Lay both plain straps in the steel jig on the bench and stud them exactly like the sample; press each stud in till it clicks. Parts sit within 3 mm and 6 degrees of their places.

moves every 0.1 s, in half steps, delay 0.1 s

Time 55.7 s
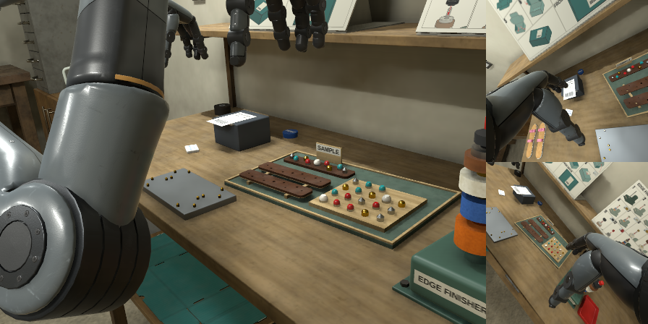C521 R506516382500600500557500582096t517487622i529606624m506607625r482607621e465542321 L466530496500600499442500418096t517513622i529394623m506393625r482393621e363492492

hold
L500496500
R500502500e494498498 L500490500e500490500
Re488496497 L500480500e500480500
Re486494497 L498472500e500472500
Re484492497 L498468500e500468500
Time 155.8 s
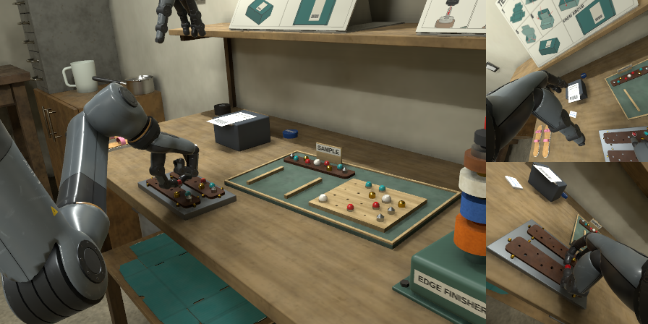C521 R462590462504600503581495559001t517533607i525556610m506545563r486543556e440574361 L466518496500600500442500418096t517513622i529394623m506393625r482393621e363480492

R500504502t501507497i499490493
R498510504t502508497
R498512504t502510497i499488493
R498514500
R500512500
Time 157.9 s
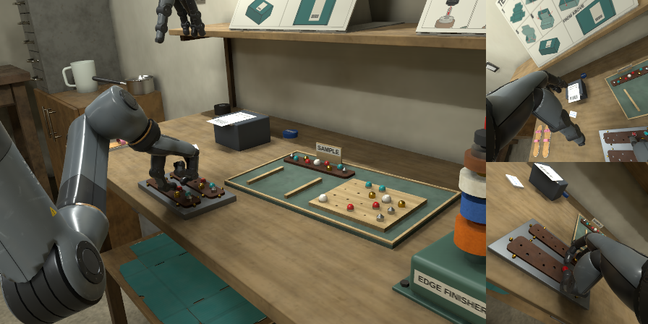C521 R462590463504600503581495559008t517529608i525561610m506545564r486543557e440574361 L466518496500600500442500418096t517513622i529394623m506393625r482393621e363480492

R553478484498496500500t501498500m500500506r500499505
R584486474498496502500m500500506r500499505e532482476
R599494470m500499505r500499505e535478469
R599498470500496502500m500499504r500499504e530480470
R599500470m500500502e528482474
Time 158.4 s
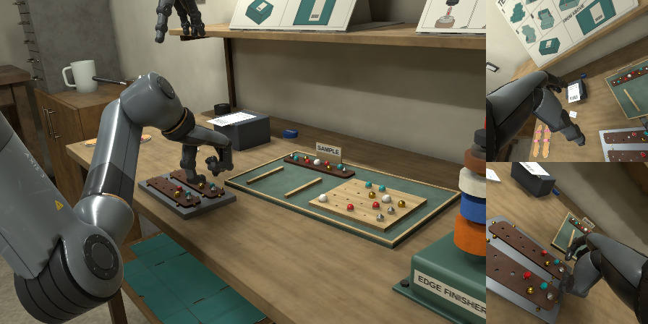C521 R483587456502600502579497562012t517527608i526566609m506544574r487541565e448569356 L466518496500600500442500418096t517513622i529394623m506393625r482393621e363480492

R599500470500496500500
R599500470500496500500
R599500470498496500500
R599498470
R599498470500498500500
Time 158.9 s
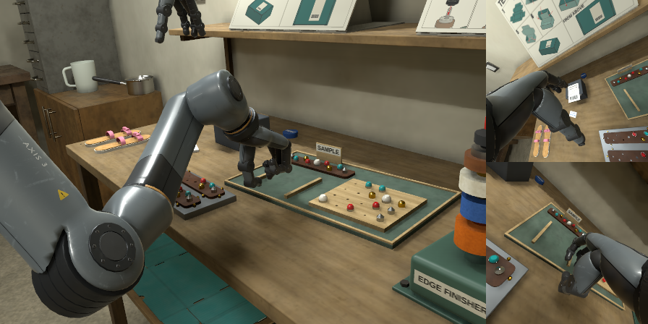C521 R508587449501600501576498564012t517527608i526566609m506544575r487540566e454565352 L466518496500600500442500418096t517513622i529394623m506393625r482393621e363480492

R597502469500496500500
R593504471500496500500
R568512477
R541518487500498500500
R519514493
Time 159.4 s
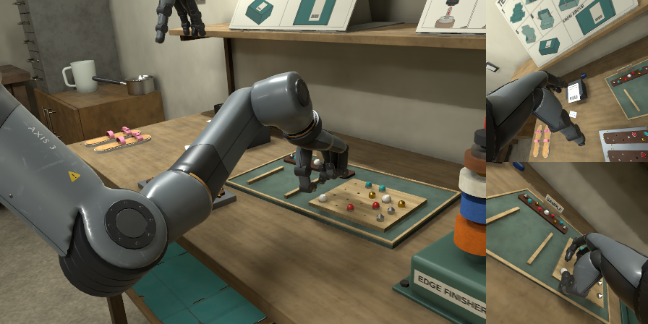C521 R530589442500600501575500567012t517527608i526566609m506544575r487540566e461559352 L466518496500600500442500418096t517513622i529394623m506393625r482393621e363480492

R504504498
hold
hold
hold
hold
R500516500
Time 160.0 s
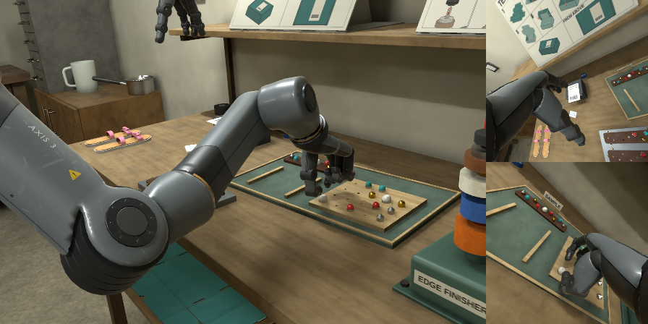C521 R532590441501600500574499567012t517527608i526566609m506544575r487540566e462559352 L466518496500600500442500418096t517513622i529394623m506393625r482393621e363480492

R500528500t500503500i500497500
R500524498t500505500i500495500
R498512498i500495500
R498504500i500495500
Rt500497500i500495500
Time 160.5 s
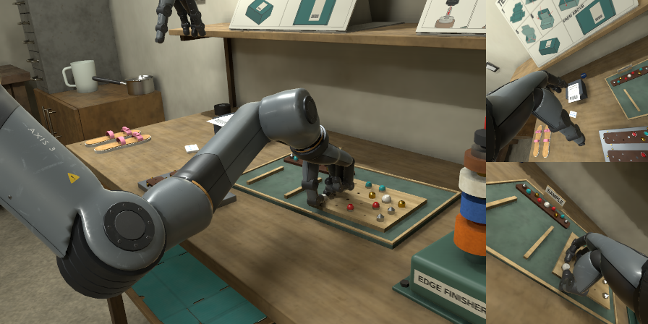C521 R532594441500600500574499567005t517531608i525561609m506544575r487540566e461560352 L466518496500600500442500418096t517513622i529394623m506393625r482393621e363480492

R500500502i500499500
Rt500500499i500498498
Rt501504498i500497497m500500497r500500498
Rt501507498i500494497r500500497
Rm500500497
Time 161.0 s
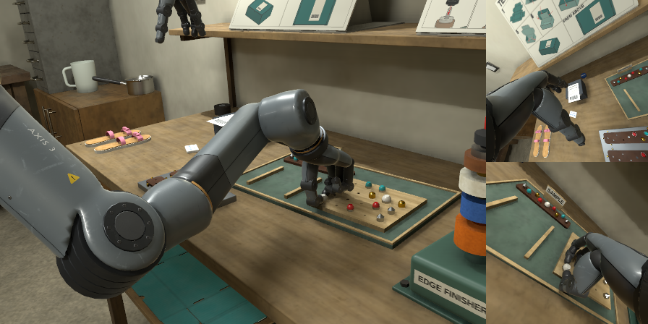C521 R532595441500600500574499567005t518530607i525558608m506544573r487540565e461560353 L466518496500600500442500418096t517513622i529394623m506393625r482393621e363480492

Rm500500497r500500497
Rt501506498i500494497m500500497r500500497
R500498500m500500497
Rm500500497r500500497
hold
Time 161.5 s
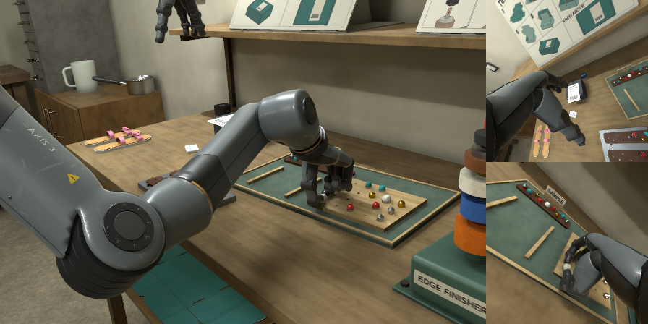C521 R532594441500600500574499567004t517531607i525558609m506544569r487540561e461560353 L466518496500600500442500418096t517513622i529394623m506393625r482393621e363480492

R500498500m500500497r500501497
R500492500
R498484500
R496474502i500493497m500501498r500501499
R487468507
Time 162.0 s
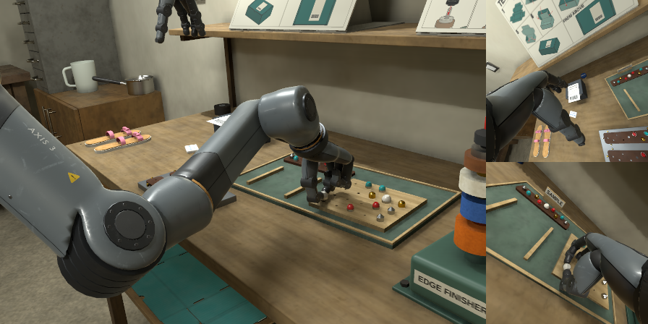C521 R531592441501600500574499567004t517531607i525558609m506544565r487542557e461559352 L466518496500600500442500418096t517513622i529394623m506393625r482393621e363480492

R458470521
R429480537500502500500
R410492545500504500500
R404498549500504498500
R404500551500504498500e478520520
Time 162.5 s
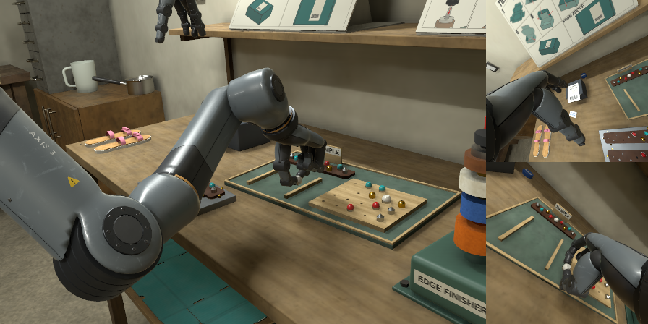C521 R515587449501600501576499565004t517531607i525558609m506545563r486542557e457564355 L466518496500600499442500418096t517513622i529394623m506393625r482393621e363480492

R406500551500504500500e480518527
R404500551502504500500e477520532
R404500549502504500500e475520534
R404498549500504498500e477518540
R406498549500506498500e476516544
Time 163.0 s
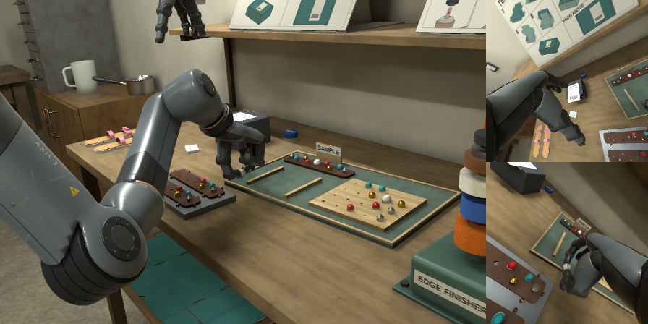C521 R492587462502600502578497562004t517531607i525558609m506545563r486542557e452568361 L466518496500600500442500418096t517513622i529394623m506393625r482393621e363480492

R412504545
R423508540502504500500
R448516526
R473520514500502498500
R490514505
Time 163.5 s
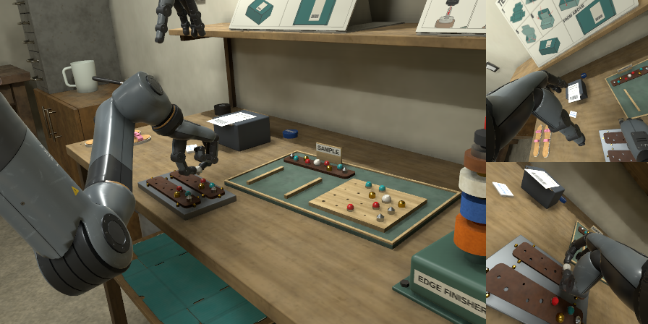C521 R470588473504600503581495559004t517531607i525558609m506545563r486542557e445572371 L466518496500600499442500418096t517513622i529394623m506393625r482393621e363480492

R498506502
R500502500502500502500
hold
R500498498500500500500
hold
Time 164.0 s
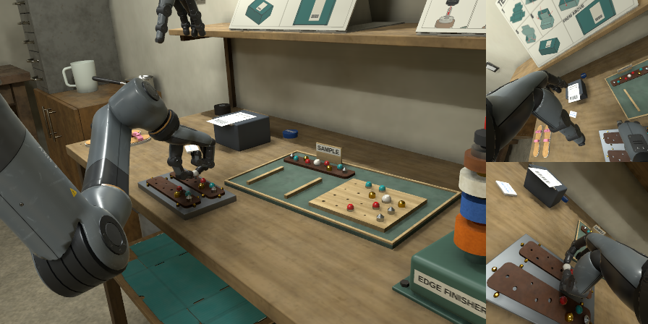C521 R469590474504600503581495558004t517531607i525558609m506545563r486542557e444572371 L466518496500600500442500418096t517513622i529394623m506393625r482393621e363480492

R500500500t501507498i500492495
R500506504t501509497i499490493
R498510506
R498514504t501510497i499489494r500501500
R500514500
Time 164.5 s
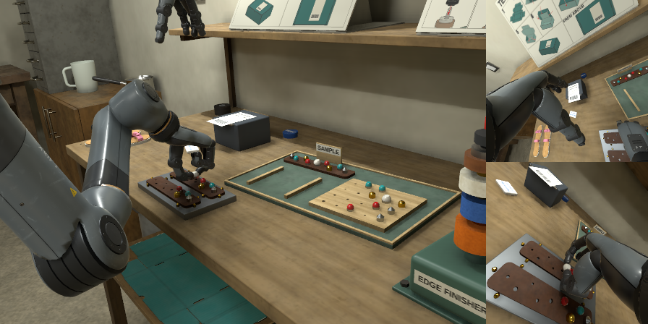C521 R469592474504600503581495558004t517531607i525557609m506545563r486542557e444572372 L466518496500600499442500418096t517513622i529394623m506393625r482393621e363480492

R500510498t501507498i499492495
Rt502508498i499491495
Rt502509497i499490494
Rt503510497i499489494
R500506498
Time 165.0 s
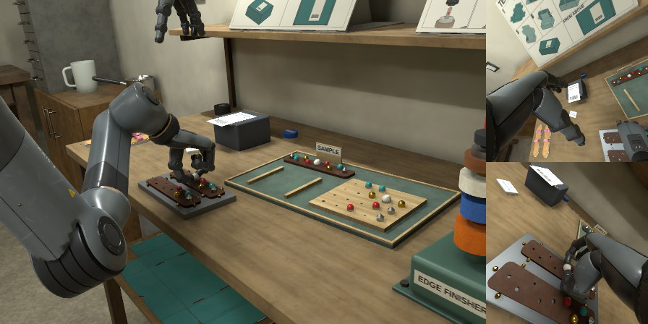C521 R469592474504600503581494558004t516530607i525557609m506545563r486543557e444572371 L466518496500600500442500418096t517513622i529394623m506393625r482393621e363480492

R500498498
R500492500
R500490500t502509497i499490494
R498494498t502507498i500492495
R498500498
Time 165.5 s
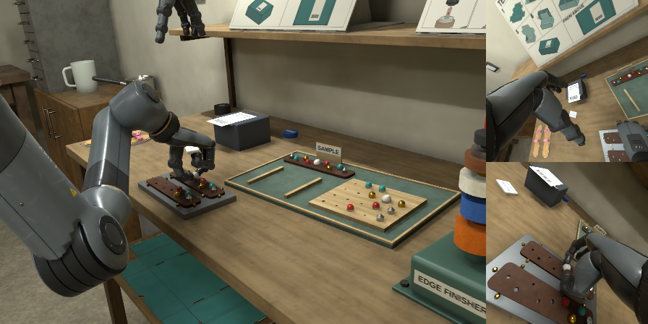C521 R469591474504600503581495558004t517530608i525557609m506545563r486543557e444572372 L466518496500600499442500418096t517513622i529394623m506393625r482393621e363480492

R500504498
R500510500
R500512500
hold
hold
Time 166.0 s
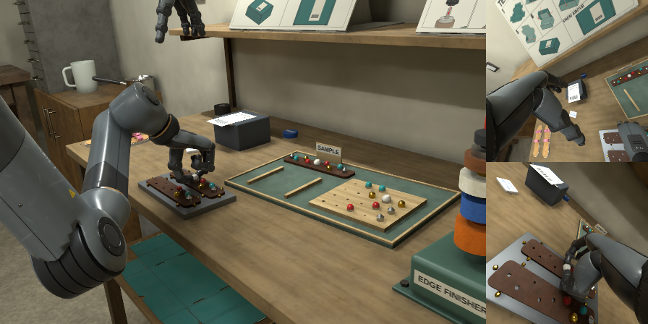C521 R469593474504600503581495558004t517530608i525557609m506545563r486543557e444572371 L466518496500600500442500418096t517513622i529394623m506393625r482393621e363480492

hold
R500506500
R500512500
hold
Rt501509497i499491494
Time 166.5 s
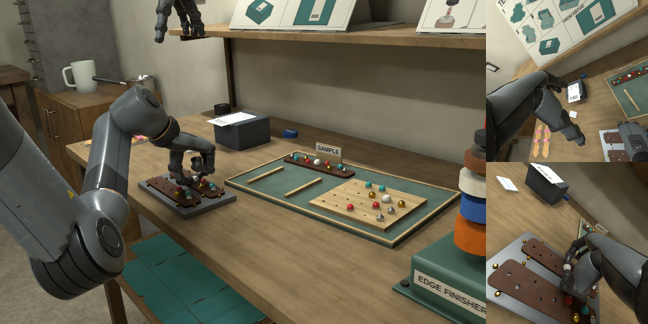C521 R469594474504600503581495558004t517530608i525557609m506545563r486543557e443572371 L466518496500600500442500418096t517513622i529394623m506393625r482393621e363480492

Ri499490494
Rt502511496i499489493
Rt501508497i499492495
R500504500t501503499i500497498
R500500500t500499500i500501500
R500498500t500498500
R500496500t500498500i500502500
R500490500t500497500i500503500
R502482500t500496500i500506500m500500502r500499501
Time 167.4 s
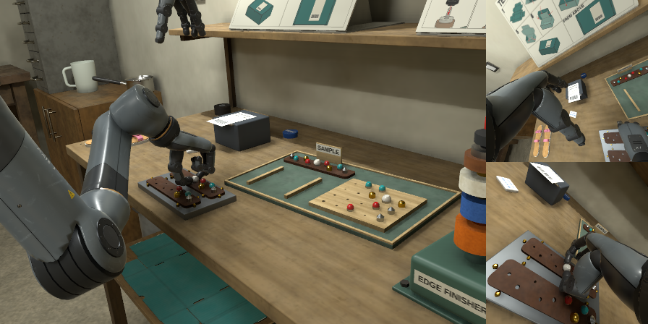C521 R469593474504600503581495558007t517528607i525559609m506545563r486543557e443572371 L466518496500600499442500418096t517513622i529394623m506393625r482393621e363480492

R508474497500498500500t500498500i500506500m500499505r500499505
R521468492500494500500t500501500m500500506r500499505e520490496
R550474480500490500500m500500506r500499505e532486480
R581486466498488500500m500500506r500499505e535482465
R595494459498488502500m500499505r500499504
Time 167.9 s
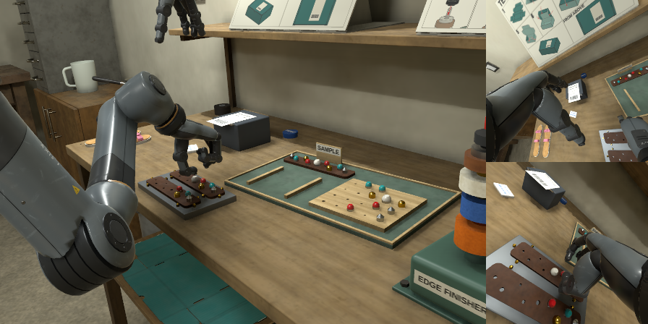C521 R477587471504600503578495563012t517527607i526565609m506545571r487541563e449570367 L466518496500600499442500418096t517513622i529394623m506393625r482393621e363480492

R600498458500488502500r500499503
R598500457500488500500
R597500459500488500500
R597500459498490500500
R598500457498490500500
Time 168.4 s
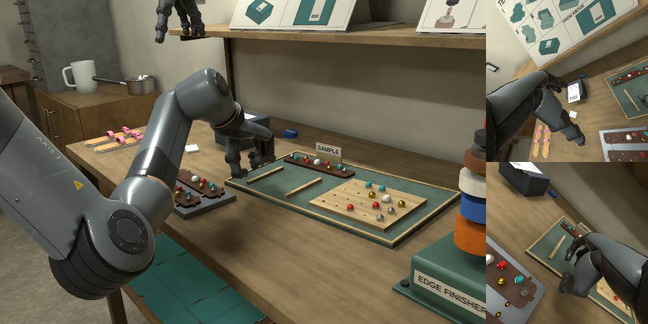C521 R504586460502600502570497572011t517527607i526565609m506544575r487540566e458563358 L466518496500600500442500418096t517513622i529394623m506393625r482393621e363480492

R598500457500488502500
R598500457500488502500
R595498459500488500500
R595498459500488500500
R597500459500490500500
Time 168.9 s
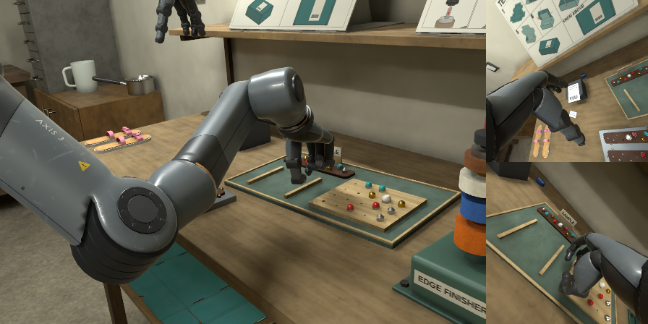C521 R530586448501600501561499579011t517527607i526565609m506544575r487540566e467555355 L466518496500600500442500418096t517513622i529394623m506393625r482393621e363480492

R597500459498490500500
R598500457498488500500
R593502459500488500500
R566512471500490500500
R537520483498494498500
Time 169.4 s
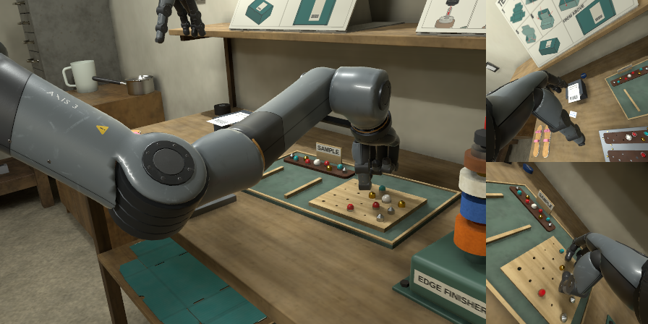C521 R556587437499600501552500585011t517527607i526566609m506544575r487540566e475545362 L466518496500600500442500418096t517513622i529394623m506393625r482393621e363480492

R517514491
R504504498
R498500500500500500500
hold
hold
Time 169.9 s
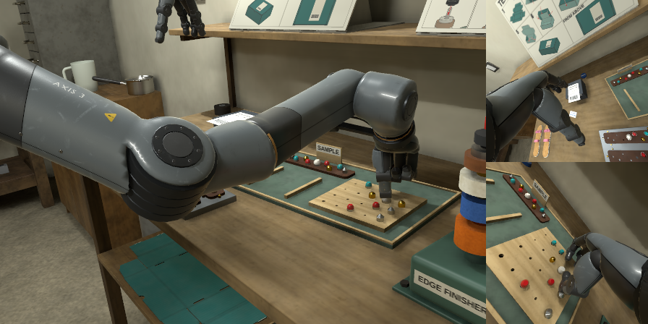C521 R559590436500600500550500587011t517527607i526566609m506544575r487540566e476544363 L466518496500600500442500418096t517513622i529394623m506393625r482393621e363480492

R500516500
R500530502500498500500t501503500i500497500
R498524502t501505500i500495500
R500510502t500504500i499495500
R500504500i500495500
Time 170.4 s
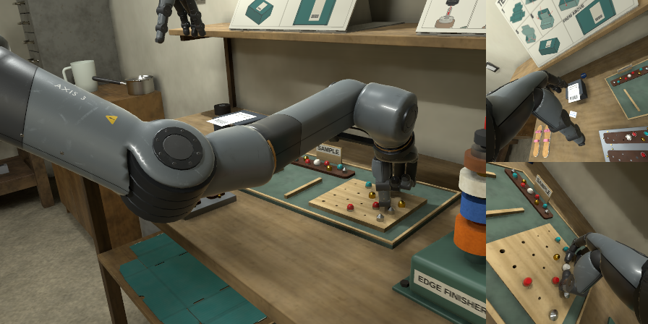C521 R559594436500600500549500587006t517530608i525561609m506544575r487540566e475545364 L466518496500600500442500418096t517513622i529394623m506393625r482393621e363480492

Rt500497500i500495500
Ri499495500
Rt500500499i500499499
Rt501505499i500499498m500500497r500500497
Rt500503499i500500499
